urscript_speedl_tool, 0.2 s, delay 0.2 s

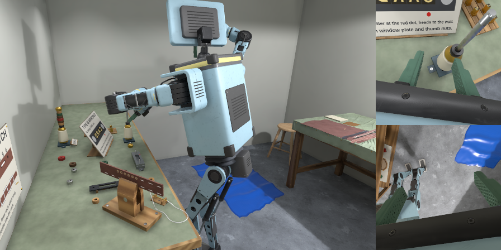R 85 83 1736, 0 100 0, 54 0 84, 110. L -338 456 1406, -70 71 12, 18 1 98, 47. Base. Camera 625, 1 33 94, 100 -2 0

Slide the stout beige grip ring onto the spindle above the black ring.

speedl(in_tool([0.000, 0.000, 0.000, 0.00, 0.00, 0.00]), a=5) # right
rq_move(0) # right
speedl(in_tool([-0.019, -0.071, -0.037, 0.49, 0.01, -0.46]), a=5) # left
rq_move(147) # left
set_base([0.000, 0.000, 0.00])
